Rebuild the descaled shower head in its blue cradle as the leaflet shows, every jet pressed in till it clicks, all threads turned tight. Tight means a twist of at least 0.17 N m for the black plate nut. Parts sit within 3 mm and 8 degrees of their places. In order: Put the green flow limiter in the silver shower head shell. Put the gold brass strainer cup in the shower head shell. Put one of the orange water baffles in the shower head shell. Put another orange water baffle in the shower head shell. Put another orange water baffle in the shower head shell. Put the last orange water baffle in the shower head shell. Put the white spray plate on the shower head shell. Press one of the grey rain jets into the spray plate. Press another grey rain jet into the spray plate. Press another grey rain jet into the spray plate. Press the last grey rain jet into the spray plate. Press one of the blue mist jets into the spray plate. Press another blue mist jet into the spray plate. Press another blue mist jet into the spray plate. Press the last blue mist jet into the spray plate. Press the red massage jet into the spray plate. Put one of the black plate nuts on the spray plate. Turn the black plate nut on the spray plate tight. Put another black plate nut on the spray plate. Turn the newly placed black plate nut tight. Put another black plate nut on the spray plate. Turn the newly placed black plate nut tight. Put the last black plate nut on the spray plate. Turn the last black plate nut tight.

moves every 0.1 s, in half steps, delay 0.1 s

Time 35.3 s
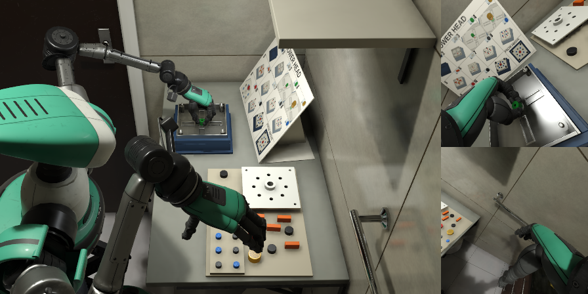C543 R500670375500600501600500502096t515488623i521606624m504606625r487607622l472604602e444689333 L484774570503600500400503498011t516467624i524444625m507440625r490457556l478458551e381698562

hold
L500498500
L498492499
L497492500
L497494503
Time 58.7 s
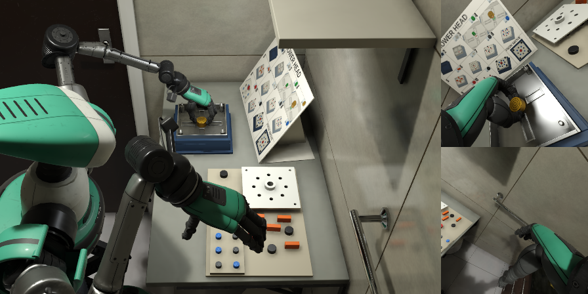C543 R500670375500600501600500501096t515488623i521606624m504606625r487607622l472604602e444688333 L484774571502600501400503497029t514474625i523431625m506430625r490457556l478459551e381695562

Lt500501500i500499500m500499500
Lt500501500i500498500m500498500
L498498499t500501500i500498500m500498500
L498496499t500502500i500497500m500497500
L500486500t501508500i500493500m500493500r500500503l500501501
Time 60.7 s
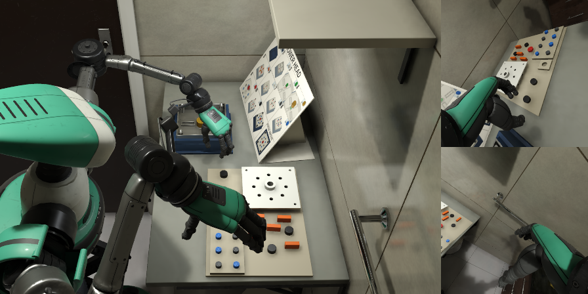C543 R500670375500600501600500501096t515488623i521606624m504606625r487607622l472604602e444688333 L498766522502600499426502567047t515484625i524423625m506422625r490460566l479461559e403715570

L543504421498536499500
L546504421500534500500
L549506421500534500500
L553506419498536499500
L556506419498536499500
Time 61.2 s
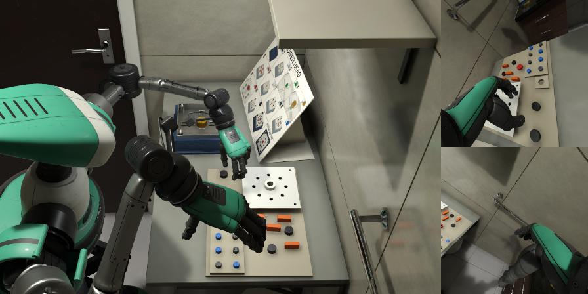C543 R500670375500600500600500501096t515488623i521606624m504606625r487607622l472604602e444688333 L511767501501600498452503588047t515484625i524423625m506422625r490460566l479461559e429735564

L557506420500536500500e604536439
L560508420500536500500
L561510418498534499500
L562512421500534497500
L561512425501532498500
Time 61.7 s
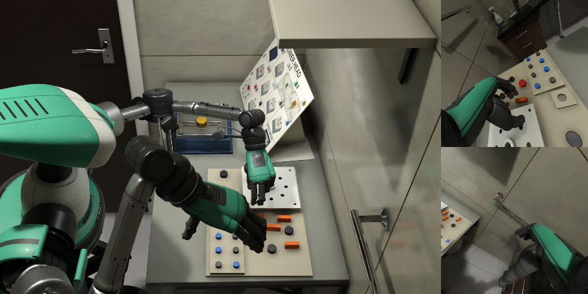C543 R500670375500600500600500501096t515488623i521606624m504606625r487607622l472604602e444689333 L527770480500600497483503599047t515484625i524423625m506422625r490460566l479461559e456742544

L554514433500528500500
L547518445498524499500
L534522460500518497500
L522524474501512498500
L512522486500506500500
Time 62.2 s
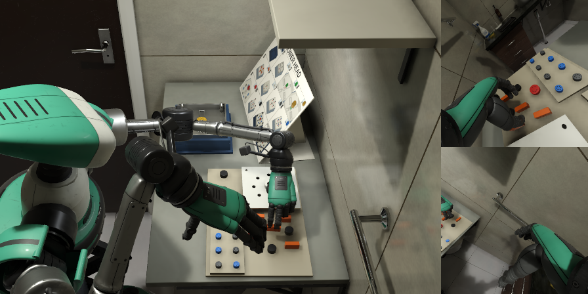C543 R500670375500600501600500501096t515488623i521606624m504606625r487607622l472604602e444689333 L538775466499600497504503600047t515484625i524423625m506422625r490460566l479461559e468741525

L504516495
L500510500
hold
hold
hold
hold
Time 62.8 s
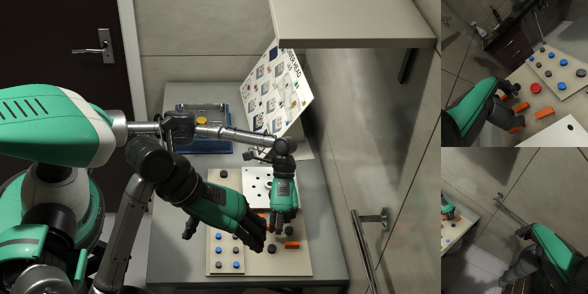C543 R500670375500600501600500501096t515488623i521606624m504606625r487607622l472604602e444689333 L539777466499600497504503600047t515484625i524423625m506422625r490460566l479461559e469742524

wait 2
L500502503501500498500t500494500i500505500m500506500
L500504503t500488500i500511500m500512500
L502506501t500496499i500501500m500502499
L502508501t501491498i500504499m500504498r500500498l500500499
L500514500t500497500i500504500m500504500r499500500l500501500
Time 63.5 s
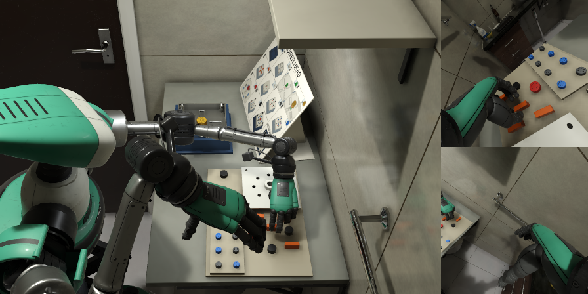C543 R500670375500600501600500501096t515488623i521606624m504606625r487607622l472604602e444689333 L539779466500600498504502600032t515476624i524428625m506429625r490460566l479461559e469742524

L500520500t500498500i500503500m500502500l500501500
L500520500t500494499i499504500m500503500r500499499l500500499
L500514500t500499500i500502500m500502500r500500501l500499500
L500508500t500497500m500502500r501500500
L498504499t500502501m500500501r500500501
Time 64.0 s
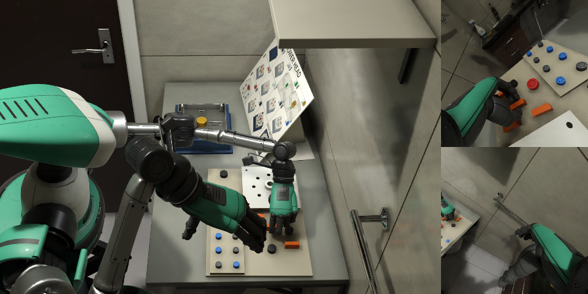C543 R500670375500600501600500501096t515488623i521606624m504606625r487607622l472604602e444689333 L539783466500600498504502600021t515471624i524434625m506434625r490460566l478461559e468744524

Lt500498500i500502500m500501500
Lt500501500i500501500
Lt500501500m500501500
Li500499500
Lt500498500i500502500m500502500
Lt500496500i500504500m500505500
Lt500496500i500505500
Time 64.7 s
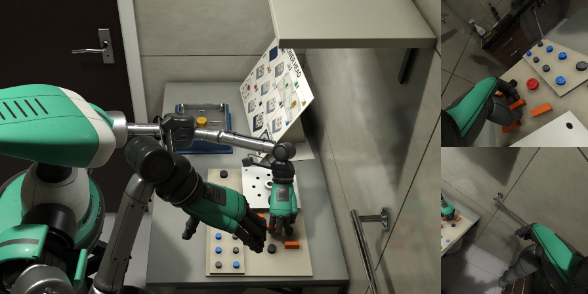C543 R500670375500600501600500502096t515488623i521606624m504606625r487607622l472604602e444689333 L539783466500600498504502600017t515469624i524437625m506437625r490460566l478461559e468744524

Lt500496500i500505500m500505500
L500500500500498500500t500496500i500505500m500505500
Li500505500m500505500
L499500502500502500500t499500500i500501500m500501500
L499500502500500500500t500494498i499502499m500502498r500500499
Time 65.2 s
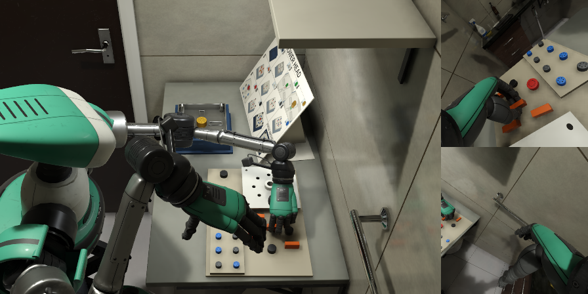C543 R500670375500600501600500501096t515488623i521606624m504606625r487607622l472604602e444689333 L539783466500600498504502600010t515467625i524442626m506442626r490460566l478461559e468744524

Lt501488496i499504498m500504497r500500497l500500497
Lt502485495i499506497m500506497l501500497
L500498500500502500500t502487496r500500497
Li499507498m500507497r500500497l501499498
L500494500500500500500l501500498
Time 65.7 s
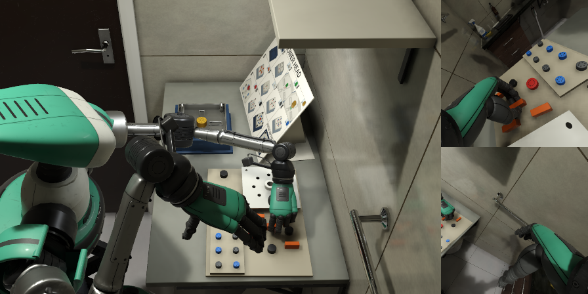C543 R500670375500600501600500501096t515488623i521606624m504606625r487607622l472604602e444689333 L539783466500600498504502600008t515465624i524442625m507442625r490460562l479460556e468744524

L500486500t501487496r500500497l500500498
L497476503500498500500r500500497l500500498
L487470515500492500500e488490532
L474468533500486500500r500499497l500499498
L460470553500480500500
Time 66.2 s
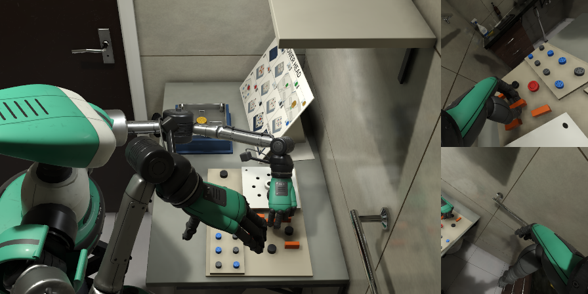C543 R501670375500600501600500502096t515488623i521606624m504606625r487607622l472604602e444689333 L537777470500600498498502600007t515465624i524443625m507442625r490460558l479460553e466743530

L449474567500474500500
L441476579500468500500r500499499l500499499
L436478585500466500500
L435480586499464502500
L436482588499464502500r499498499e400466581
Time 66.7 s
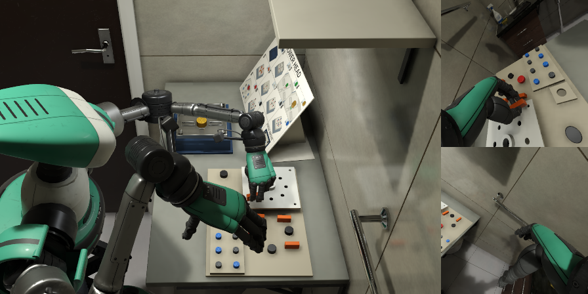C543 R500670375500600501600500502096t515488623i521606624m504606625r487607622l472604602e444689333 L521771490502600498470502595007t515465624i524443625m507442625r490458556l478458551e445742554

L439484590500464500500e397454570
L442484590500464500500e393446559
L445484590500464503500
L447486591500464503500
L449488591500464500500
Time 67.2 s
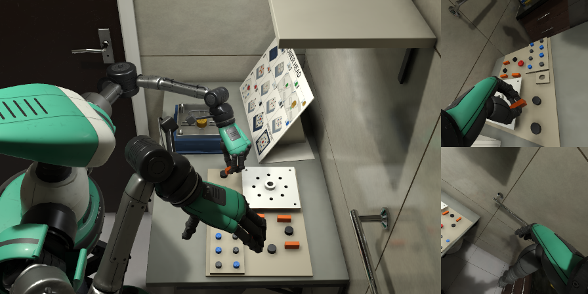C543 R500670375500600501600500502096t515488623i521606624m504606625r487607622l472604602e444689333 L506767514502600498440503580007t515465624i524443625m507442625r490457556l478458551e416726569

L452488591500464500500
L457488592502464501500
L461488590502464501500e422440489
L463490590500464500500e429452485
L468492591500464500500e437456481
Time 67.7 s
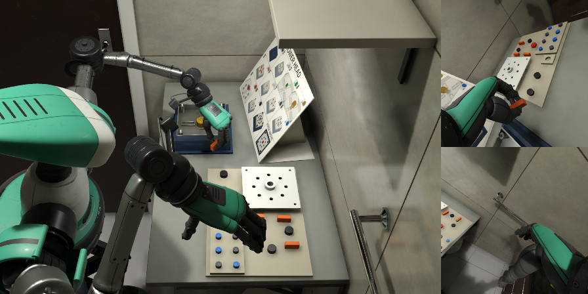C543 R500670375500600501600500502096t515488623i521606624m504606625r487607622l472604602e444688333 L495764538503600499417503555007t515465624i524443625m507442625r490457556l478458551e393707568

L471494590502464501500
L473494590502464501500
L476494590500464500500
L476496590500464500500
L479500590502462501500
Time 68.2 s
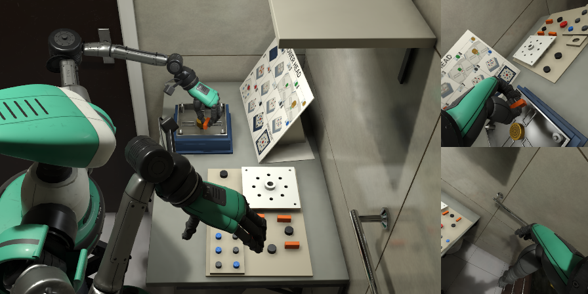C543 R500670375500600501600500502096t515488623i521606624m504606625r487607622l472604602e444689333 L488763562503600499403503525007t515465624i524443625m507442625r490457556l478458551e382699563

L482504589502464501500
L486510582500466500500t502487496m499506498
L487518571500470500500
L490526549502480501500
L494532529502488501500
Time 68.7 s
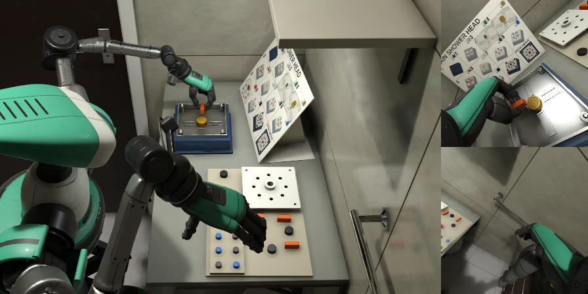C543 R500670375500600501600500502096t515488623i521606624m504606625r487607622l472604602e444689333 L484767582502600500400502497007t516465624i524443625m506442625r490457556l478458551e381697562

L498528512
L499520504
L500510500
hold
L498500499501500498500
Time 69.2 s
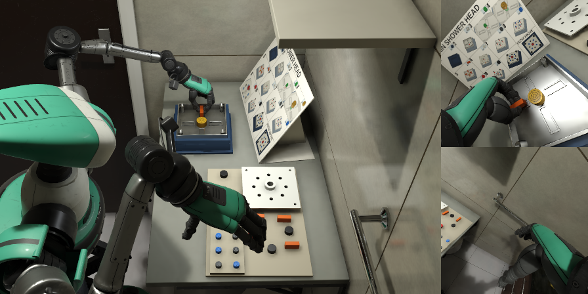C543 R500670375500600501600500501096t515488623i521606624m504606625r487607622l472604602e444689333 L484772584502600500400502494007t516465624i524443625m506442625r490457556l478458551e382697563

hold
hold
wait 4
L502502501500504500500
L503504500500508500500
L503504500
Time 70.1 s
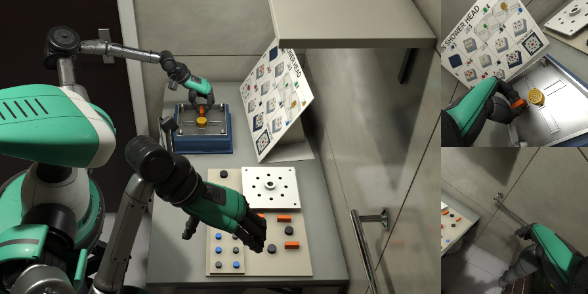C543 R500670375500600501600500502096t515488623i521606624m504606625r487607622l472604602e444689333 L484772584503600501400503496007t516465624i524443625m506442625r490457556l478458551e382698563

L502502501500502500500
L500504500
L498506499
L498506499
L500504500
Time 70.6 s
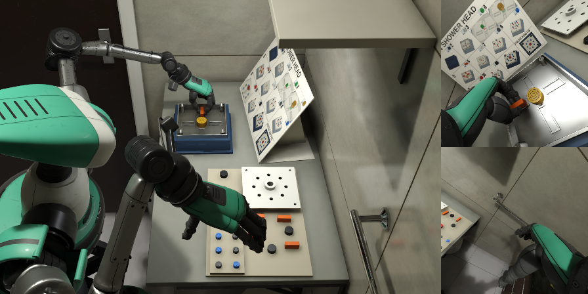C543 R500670375500600501600500502096t515488623i521606624m504606625r487607622l472604602e444689333 L484773584503600501400503498007t516465624i524443625m506442625r490457556l478458551e382699563

hold
L500502500
hold
hold
L500498500500502500500t502490497i499505498m499505498
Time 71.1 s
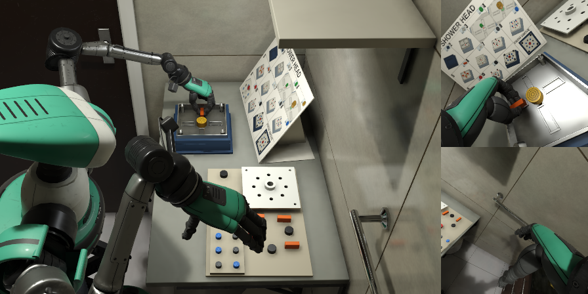C543 R500670375500600501600500501096t515488623i521606624m504606625r487607622l472604602e444689333 L484774584503600501400503498007t516465624i524443625m506442625r490457556l478458551e383699563

Lt500497499i500502499m500502499
Lt500501500i500499500m500499500
Lt500501500i500499500m500498500
Lt500501500i500498500m500498500
L500496500t500502500i500497500m500498500
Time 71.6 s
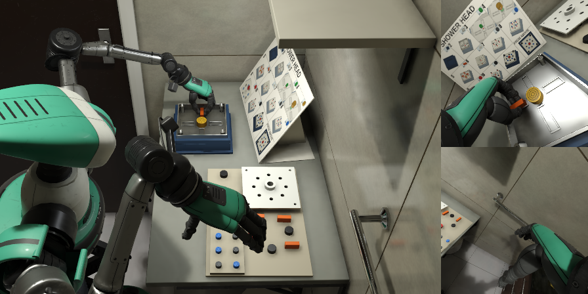C543 R500670375500600501600500501096t515488623i521606624m504606625r487607622l472604602e444689333 L484774584503600501400503499011t516467624i524441625m506441625r490457556l478458551e383699563

L500488500t500505500i500494500m500494500r500501501l500501501
L500478497500502500500r500501502l500500503
L503470484500506500500r500502506l500501504
L507466467500512500500r500501504
L515472442500520500500r500501507l501503504
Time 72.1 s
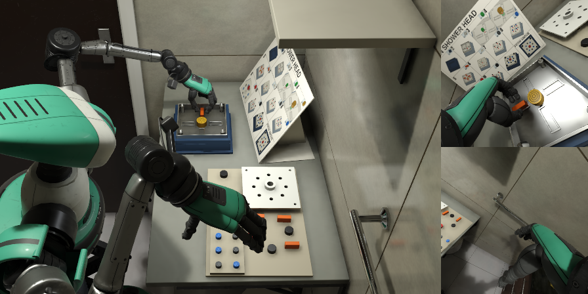C543 R500670375500600501600500501096t515488623i521606624m504606625r487607622l472604602e444689333 L485769581503600501400503502022t516472624i524435625m506435625r490459560l478459555e381699563

L520482420500526500500i499500500l501502503
L524490407499530502500t499500500r500501503l501501503
L527492400499534502500r500500502
L530496397498536499500r500500501l501500501
L531498398498534499500
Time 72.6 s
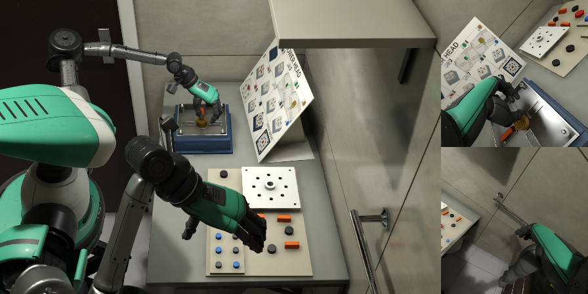C543 R500670375500600501600500501096t515488623i521606624m504606625r487607622l472604602e444689333 L490765558502600500404502528022t515472624i523435625m506435625r490460566l479461559e386702565

L534498398497534500500l500500501
L534500398499534502500
L538502399500534500500
L540502400500534500500
L543502403498532499500
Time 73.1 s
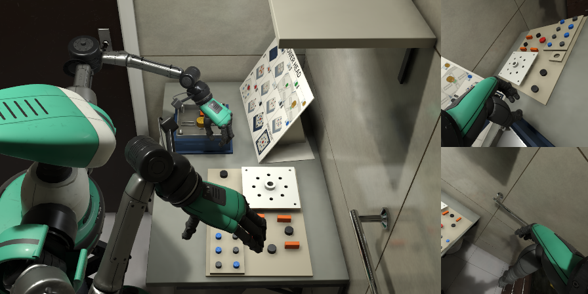C543 R500670375500600501600500501096t515488623i521606624m504606625r487607622l472604602e444689333 L500765531502600499418502557022t515472624i523435625m506435625r490460566l478461560e402714570

L546502403498532499500
L549504402500532500500
L552504405500532500500
L553504406498532499500
L553504406498530499500
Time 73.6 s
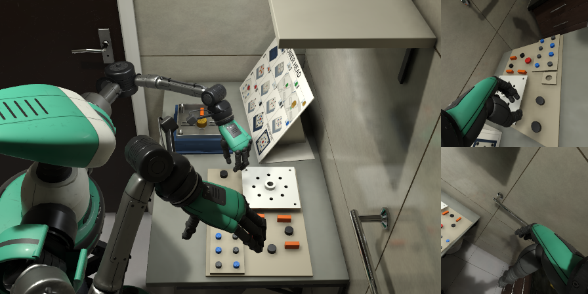C543 R500670375500600500600500501096t515488623i521606624m504606625r487607622l472604602e444689333 L513766506501600499438502579022t515472624i523435625m506434625r490460566l478461560e429736564

L555506407500530500500
L559506409500530500500
L561506410500530500500
L561506410498530499500e584506419
L561508413500530497500
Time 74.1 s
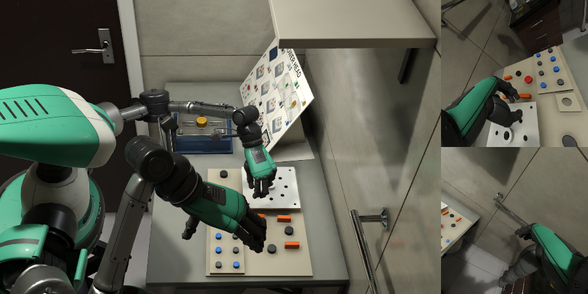C543 R500670375500600500600500501096t515488623i521606624m504606625r487607622l472604602e444689333 L528768482500600498462502593022t515472624i523435625m506434625r490460566l478461560e455744544

L561510413500528497500
L560512417498528499500
L559512421498526499500
L553514432500522497500
L546516442500518497500
